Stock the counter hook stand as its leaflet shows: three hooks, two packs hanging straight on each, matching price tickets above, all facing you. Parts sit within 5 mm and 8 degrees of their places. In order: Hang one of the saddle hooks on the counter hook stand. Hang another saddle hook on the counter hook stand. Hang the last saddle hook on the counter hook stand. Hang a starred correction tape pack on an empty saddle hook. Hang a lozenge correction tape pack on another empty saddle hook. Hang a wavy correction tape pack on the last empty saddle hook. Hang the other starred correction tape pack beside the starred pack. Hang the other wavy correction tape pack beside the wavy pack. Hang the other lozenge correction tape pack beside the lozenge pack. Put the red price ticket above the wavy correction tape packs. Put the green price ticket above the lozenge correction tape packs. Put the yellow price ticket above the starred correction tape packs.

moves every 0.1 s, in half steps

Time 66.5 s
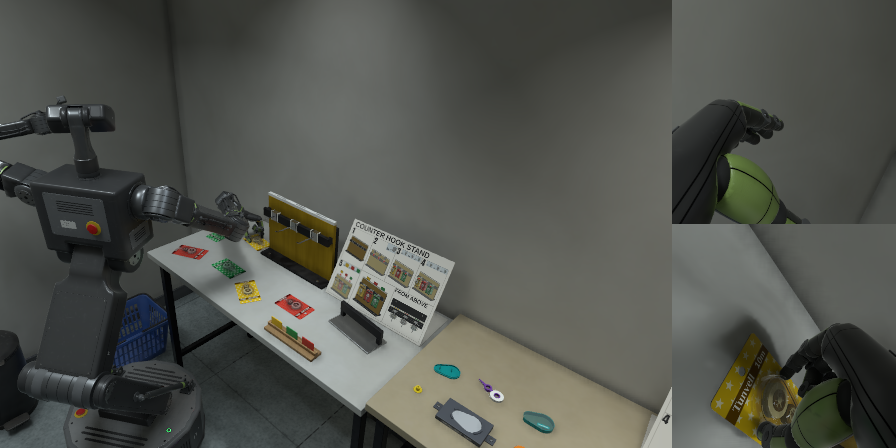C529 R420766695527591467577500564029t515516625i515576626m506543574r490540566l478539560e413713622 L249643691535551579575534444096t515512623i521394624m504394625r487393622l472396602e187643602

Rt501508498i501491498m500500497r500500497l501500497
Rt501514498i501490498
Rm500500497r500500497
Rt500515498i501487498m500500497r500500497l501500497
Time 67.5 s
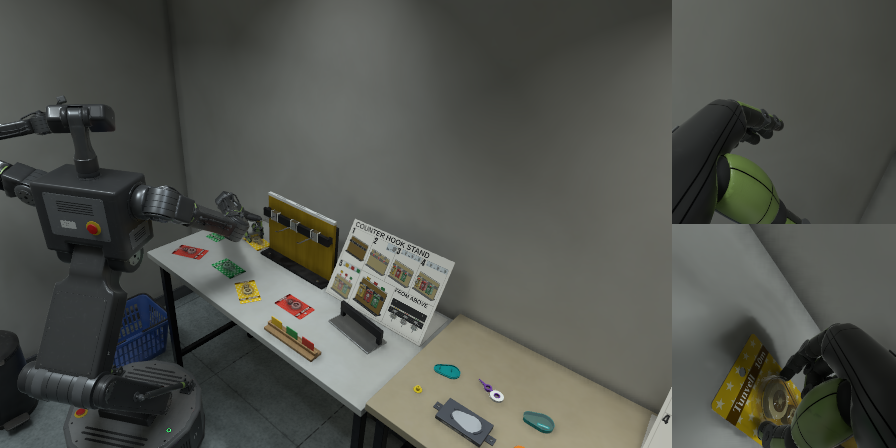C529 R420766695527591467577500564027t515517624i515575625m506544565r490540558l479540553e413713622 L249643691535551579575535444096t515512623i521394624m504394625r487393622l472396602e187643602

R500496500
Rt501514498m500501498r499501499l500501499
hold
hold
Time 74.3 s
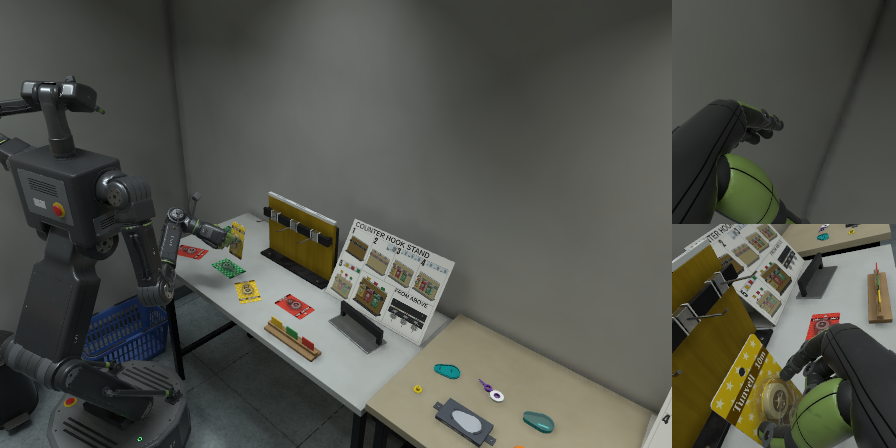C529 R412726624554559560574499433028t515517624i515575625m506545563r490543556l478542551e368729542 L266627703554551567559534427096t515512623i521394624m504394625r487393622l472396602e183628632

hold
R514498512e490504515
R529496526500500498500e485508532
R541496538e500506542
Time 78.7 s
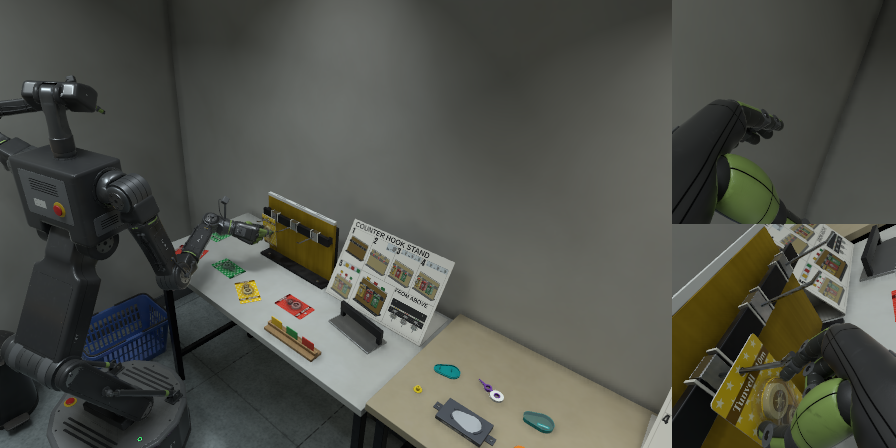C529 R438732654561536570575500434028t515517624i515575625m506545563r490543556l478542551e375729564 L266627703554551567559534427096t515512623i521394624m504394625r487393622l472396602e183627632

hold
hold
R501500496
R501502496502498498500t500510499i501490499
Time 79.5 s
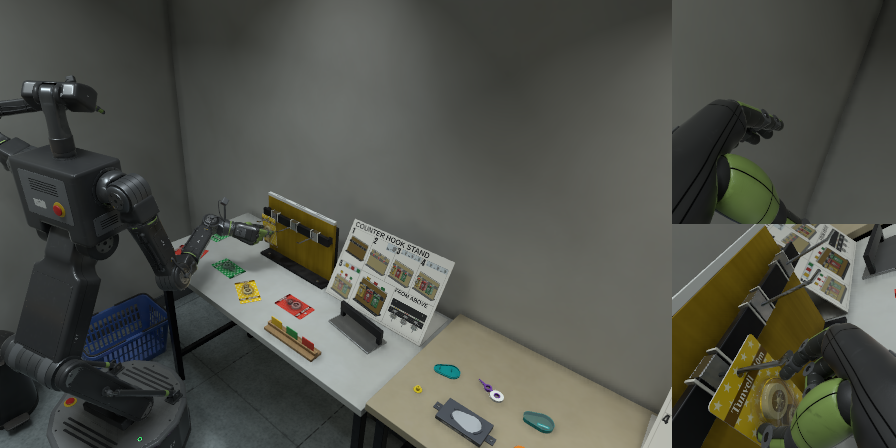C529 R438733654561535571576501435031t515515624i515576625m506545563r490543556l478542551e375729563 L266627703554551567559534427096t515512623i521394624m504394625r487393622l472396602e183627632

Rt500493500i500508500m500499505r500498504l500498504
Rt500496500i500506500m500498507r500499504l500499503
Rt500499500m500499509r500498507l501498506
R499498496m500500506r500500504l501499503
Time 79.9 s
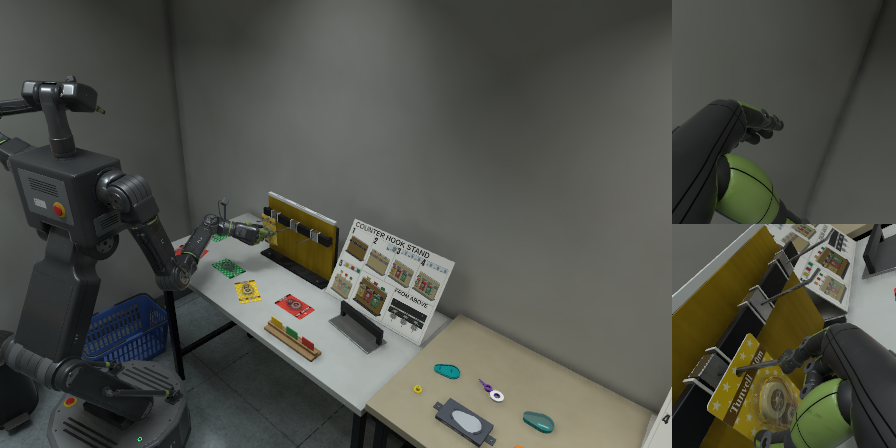C529 R438733654561535571576501435039t515509625i515583626m506543570r490541560l478540554e375729563 L266627703554551567559534427096t515512623i521394624m504394625r487393622l472396602e183627632

R488496484m500501504r500500504l500500502
R477494473r500500502l500500502
R473494464r500500502
R473494464m500500501e490504466
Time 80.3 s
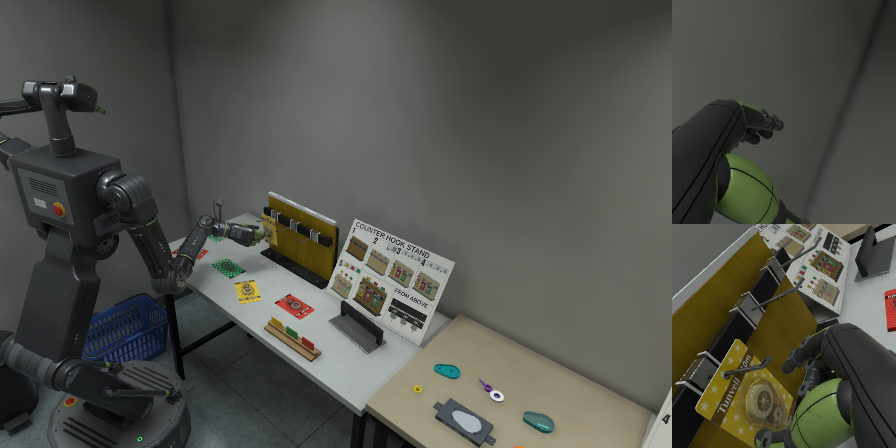C529 R433732649561535571576501435039t515510625i515583626m506544573r490541564l478540558e372730558 L266627703554551567559534427096t515512623i521394624m504394625r487393622l472396602e184627632

R483496477r500499501l500500502
Rr500499501
hold
Rr500500501
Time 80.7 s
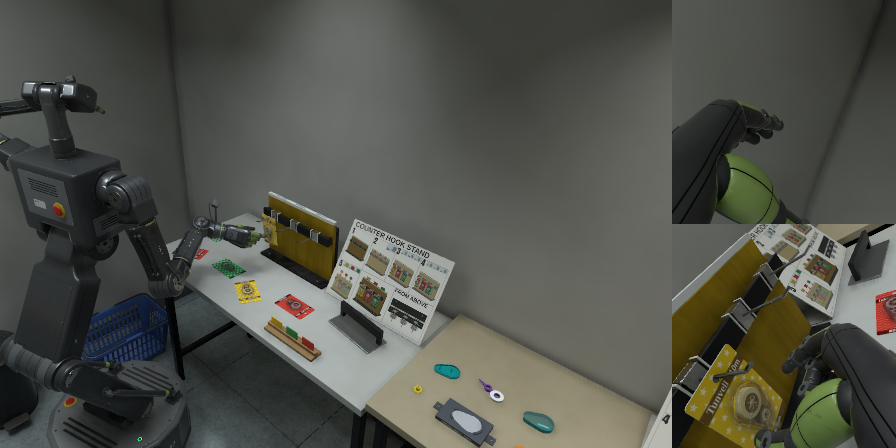C529 R431732646561535571576501435039t515510625i515583626m506544574r490540565l478539559e371730555 L266627703554551567559534427096t515512623i521394624m504394625r487393622l472396602e184628632

R500500498498500500500t500497500i500503500
R491500493490498497500
R480500485483494492500
R470498482474488486500
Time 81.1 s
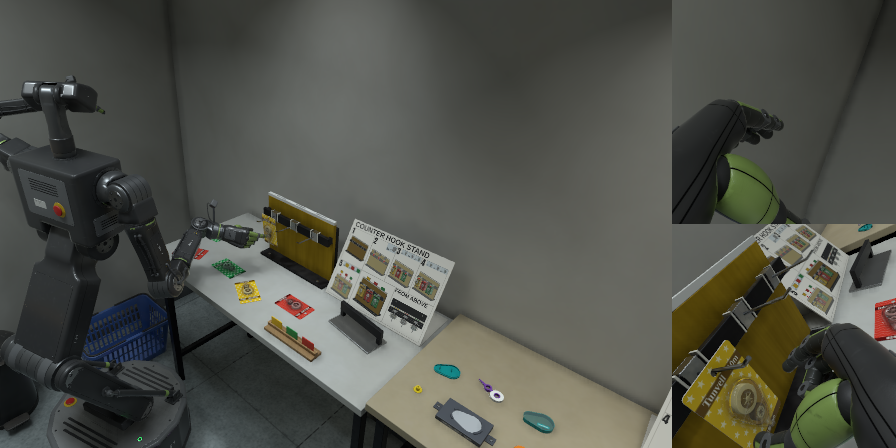C529 R429732645560538570577494437042t515508625i515586626m506544574r490540566l478540560e371730553 L266627703554551567559534427096t515512623i521394624m504394625r487393622l472396602e184628632

R464496485464480483500
R461498489460474480500
R460498495461472478500e527486461
R462498501462468481500e533482466
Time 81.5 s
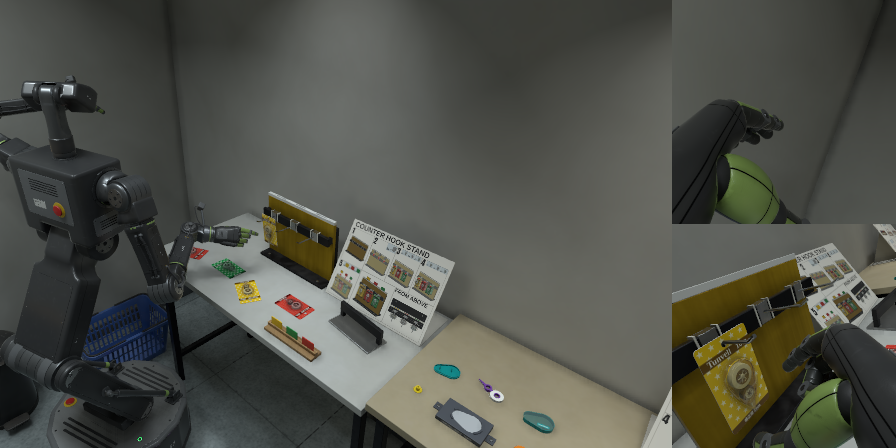C529 R420732642554550568584466458043t515507625i515586626m506544574r490540566l478540560e375728545 L266627703554551567559535427096t515512623i521394624m504394625r487393622l472396602e184628632

R465498507464466481500e534482472
R466500515464466481500e537482479
R467500520466464483500
R468500526468462484500
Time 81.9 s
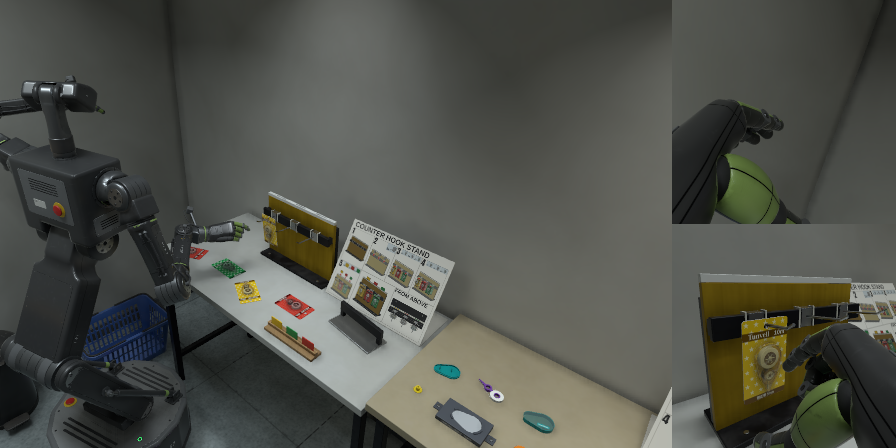C529 R412732645545561565584447493043t515507625i515586626m506544574r490540566l478540560e383724540 L266627703554551567559535427096t515512623i521394624m504394625r487393622l472396602e183627632

R470502530468460485500
R471502534468460485500
R473502537470460486500
R472504541472458486500e556472522
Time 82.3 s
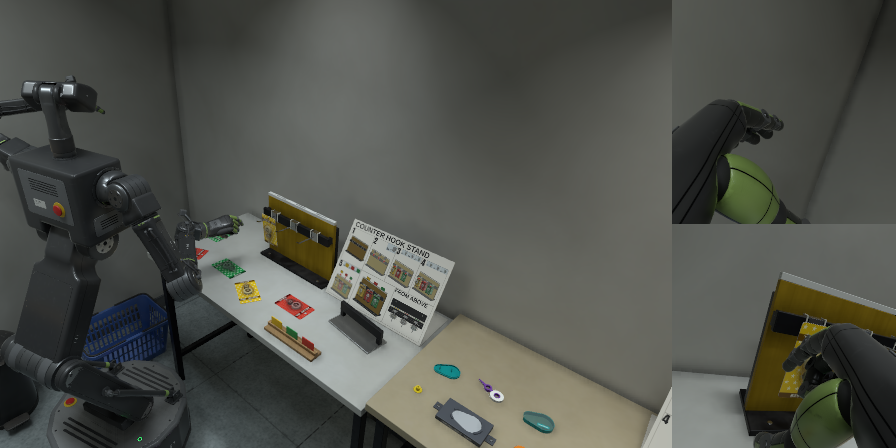C529 R404734653533572561574440531043t515507625i515586626m506544574r490540566l478540560e393720542 L266627703554551567559535427096t515512623i521394624m504394625r487393622l472396602e183627632

R474504543472456486500
R475506547472456486500
R475508549472456486500
R475508551472456486500
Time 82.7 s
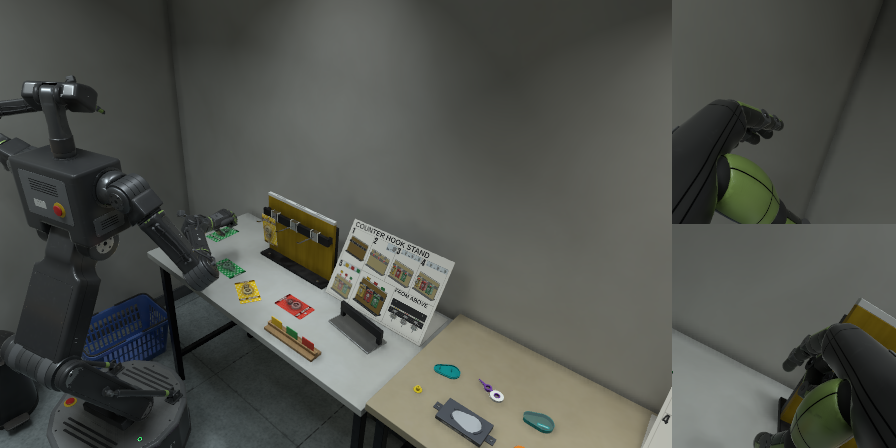C529 R398736663523582553551444565043t515507625i515586626m506544574r490540566l478540560e404713549 L266627703554551567559535427096t515512623i521394624m504394625r487393622l472396602e184627632

R477508553474456486500
R476510555476454487500
R474512555476454487500
R476512555476454487500
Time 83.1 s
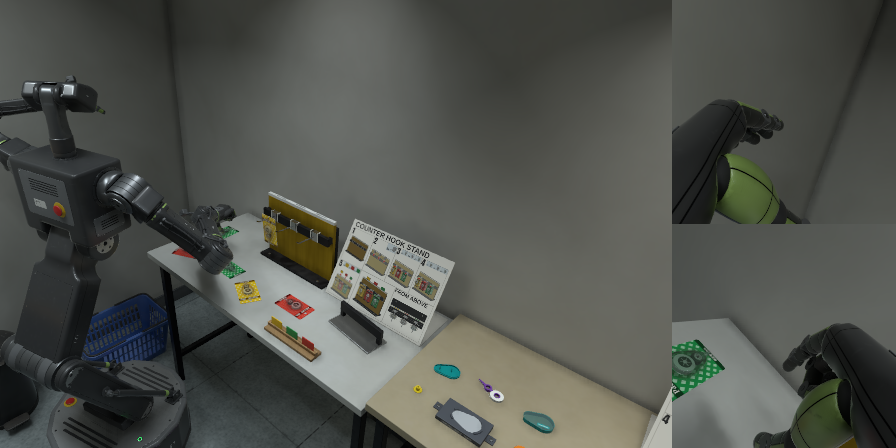C529 R392739675516589542518455588043t515507625i515586626m506544574r490540566l478540560e412706563 L266627703554551567559535427096t515512623i521394624m504394625r487393622l472396602e184627632

R474512555478454487500
R474514555478454485500
R472516555480452483500
R473516551482454485500
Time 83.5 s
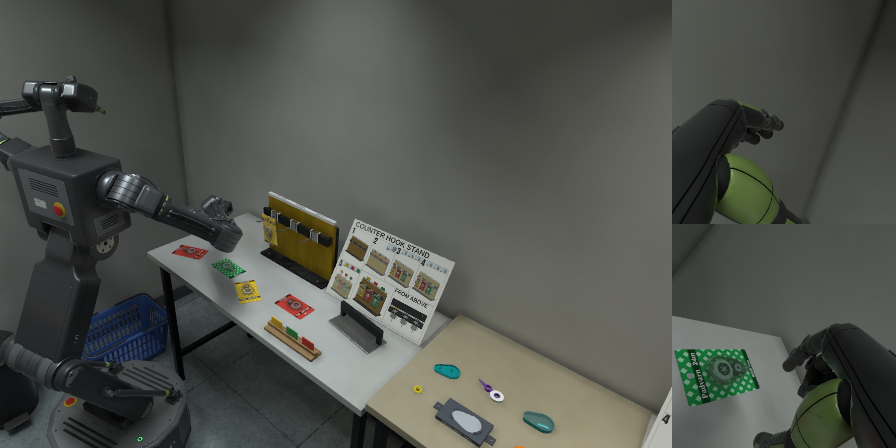C529 R387743687514594532480471594043t515507625i515586626m506544574r490540566l478540560e416695580 L266627703553551567559535427096t515512623i521394624m504394625r487393622l472396602e184627632

R473518547484456484500
R474518545486458484500e491444582
R474518539488460484500
R480518532492462483500
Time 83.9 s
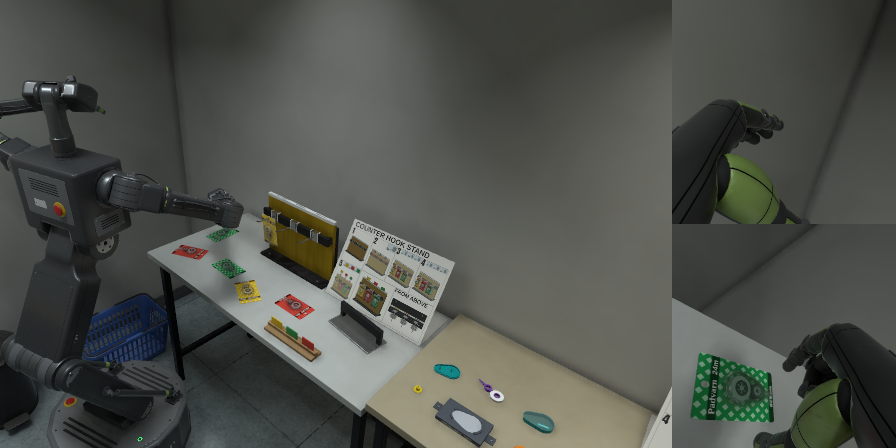C529 R381747697517595526449486585043t515507625i515586626m506544574r490540566l478540560e414684597 L266627703554551567559535427096t515512623i521394624m504394625r487393622l472396602e183628632

R480522526494464483500
R481524520498466484500
R482526516500466484500
R487530508504470484500
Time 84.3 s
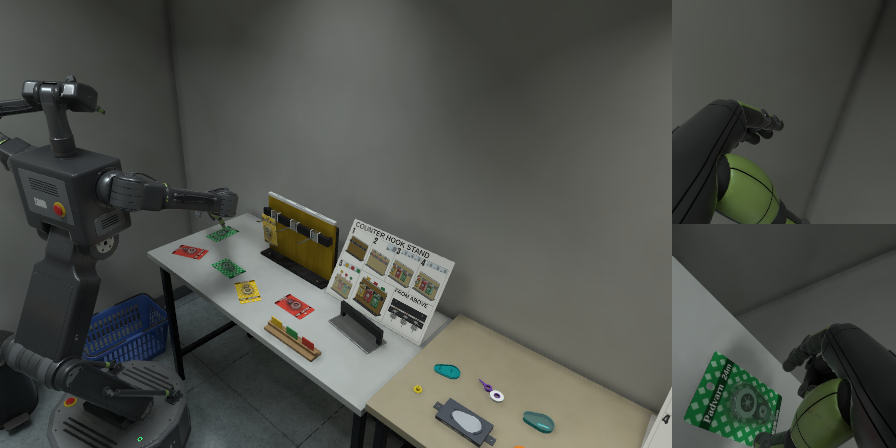C529 R377753703522593529427497568043t515507625i515586626m506544574r490540566l478540560e408682607 L266627703554551567559534427096t515512623i521394624m504394625r487393622l472396602e183628632

R492526503506476487500
R496516499503486492500
hold
R501498496
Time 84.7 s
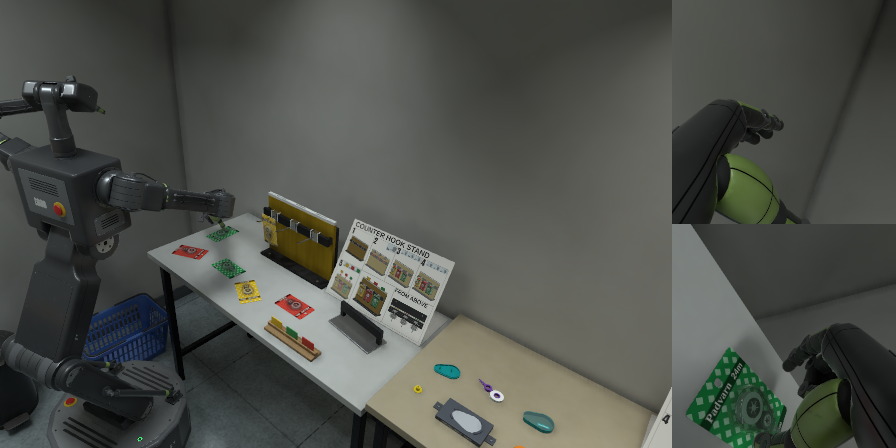C529 R376757704525591534419500559043t515507625i515586626m506544574r490540566l478540560e406684608 L266627703554551567559534427096t515512623i521394624m504394625r487393622l472396602e183628632

R501498496
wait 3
R501496496
hold
hold
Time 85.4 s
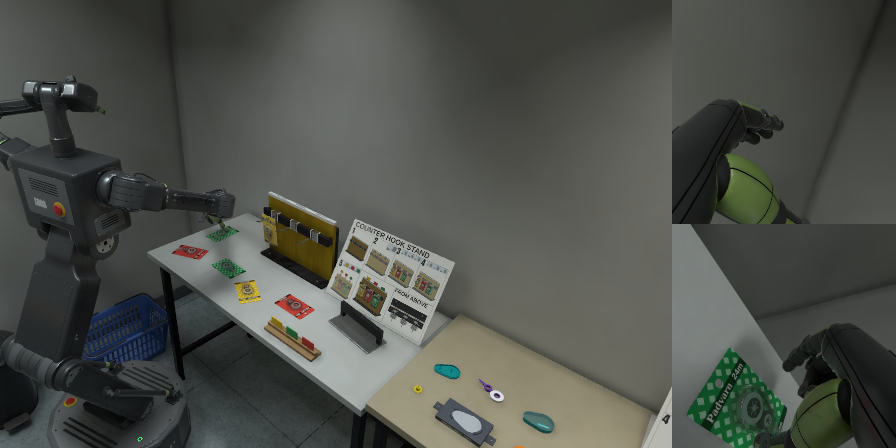C529 R376757704525591534419500559043t515507625i515586626m506544574r490540566l478540560e406684608 L266627703554551567559534427096t515512623i521394624m504394625r487393622l472396602e183628632

hold
R510510501502502498500
R517524506
R512528504
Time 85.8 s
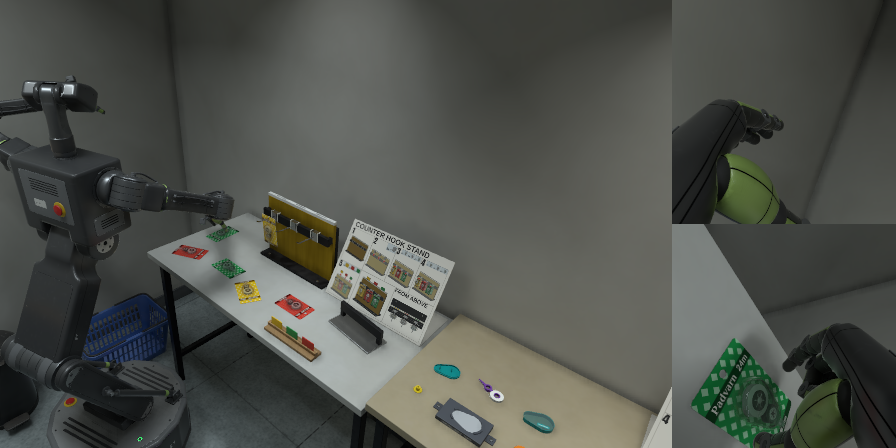C529 R378761705526591534420500560043t515507625i515586626m506544574r490540566l478540560e405686608 L266627703554551567559534427096t515512623i521394624m504394625r487393622l472396602e183628632

R504526499
R502524498
R500522498
R500512498
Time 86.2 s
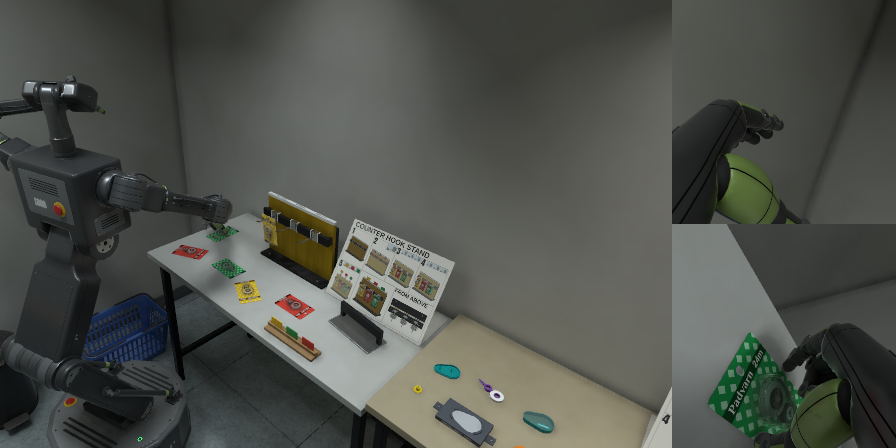C529 R378766705525591534420500560043t515507625i515586626m506544574r490540566l478540560e402689609 L266627703554551567559534427096t515512623i521394624m504394625r487393622l472396602e183628632

R501502496500502500500
hold
Rt501505500i500495500
R500498498t501511500i500489500
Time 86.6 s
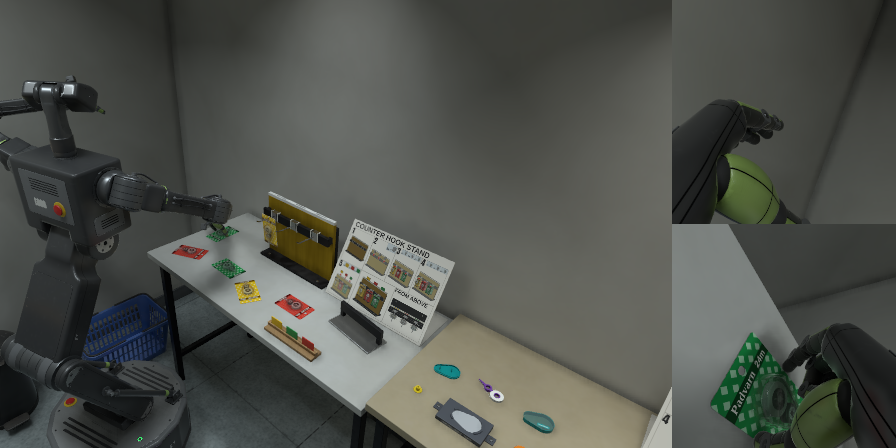C529 R379766705526591534420500560039t515509625i515584626m506544574r490540566l478540560e401690609 L266627703554551567559534427096t515512623i521394624m504394625r487393622l472396602e183628632

Rt500511500i500488500
Rt500510500i500488500
Rt500501500i500496500
Rt500502499i500495499m500500499r500500499
Rt501508498i501491498m500500497r500500497l501500498
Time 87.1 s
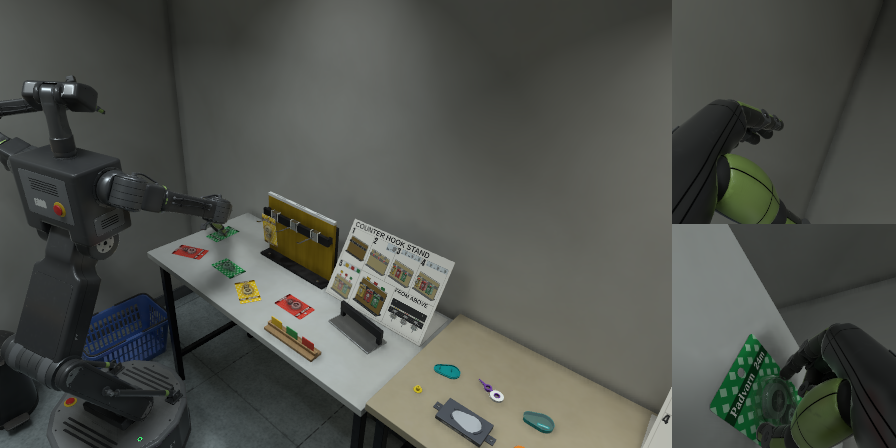C529 R378766705526591534420500560030t515515625i515576626m506544574r490540566l478540560e401690609 L266627703554551567559534427096t515512623i521394624m504394625r487393622l472396602e183628632

Rt501513498i501488498
Ri501490498m500500497r500500497l501501497
Rt501515498i502487498m500500497r500500497
Rm500500497r500500497l501500498
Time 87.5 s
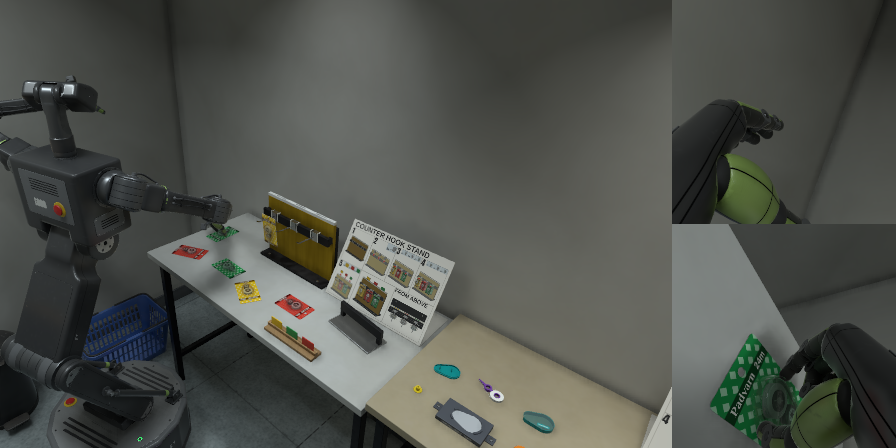C529 R378766705526591534420500560028t515517624i515575625m506544570r490540562l479540556e401690609 L266627703554551567559534427096t515512623i521394624m504394625r487393622l472396602e183628632

Rm500500497r500500497l500500498
Rm500500497r500500497l500500498
R500494498
R503478496500496498500t501513498m500500497r500501497l500501498
